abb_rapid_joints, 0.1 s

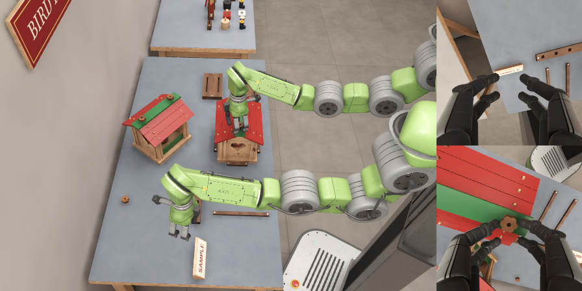R joints -20 33 29 43 131 133 9, 611 -9 229, 0 -1 -100, -79 62 0, 32, tips 19 -24 146, 18 24 146, -18 24 147, -18 -24 146. L joints 30 11 70 22 46 -129 120, 527 452 251, 0 0 -100, 24 -97 0, 34, tips 18 25 146, 18 -25 147, -18 -25 147, -18 25 147. Torso joints 838. Base. Camera 199 816 1254, 32 -54 -78, -85 -53 1
T_ROB_R: MoveAbsJ [-19.6,33.0,29.3,42.8,130.7,133.1,8.5], vmax, fine, tool0;
T_ROB_R: g_MoveTo 32.2;
T_ROB_R: Set_thumb [18.5,-23.9,146.1];
T_ROB_R: Set_index [18.4,24.3,146.5];
T_ROB_R: Set_middle [-18.4,23.6,146.6];
T_ROB_R: Set_ring [-18.4,-23.6,146.2];
T_ROB_L: MoveAbsJ [29.7,11.2,70.3,21.5,46.4,-128.9,120.4], vmax, fine, tool0;
T_ROB_L: g_MoveTo 33.9;
T_ROB_L: Set_thumb [18.4,25.0,146.2];
T_ROB_L: Set_index [18.4,-24.8,146.5];
T_ROB_L: Set_middle [-18.4,-24.6,146.6];
T_ROB_L: Set_ring [-18.4,24.9,146.7];
Set_torso [838.4];
Set_base [0.0,0.0,0.0];

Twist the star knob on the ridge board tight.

T_ROB_R: MoveAbsJ [-20.0,31.6,31.0,41.6,131.7,131.5,-2.4], vmax, fine, tool0;
T_ROB_R: g_MoveTo 31.8;
T_ROB_R: Set_thumb [18.5,-24.5,146.3];
T_ROB_R: Set_index [18.4,24.8,146.6];
T_ROB_R: Set_middle [-18.4,23.9,146.6];
T_ROB_R: Set_ring [-18.4,-23.5,146.3];
T_ROB_L: MoveAbsJ [29.7,11.0,69.5,22.0,45.7,-127.9,119.8], vmax, fine, tool0;
T_ROB_L: g_MoveTo 34.4;
T_ROB_L: Set_index [18.4,-24.6,146.6];
T_ROB_L: Set_middle [-18.4,-24.9,146.7];
T_ROB_L: Set_ring [-18.4,25.3,146.8];
Set_torso [844.7];
Set_base [-0.1,0.0,0.0];
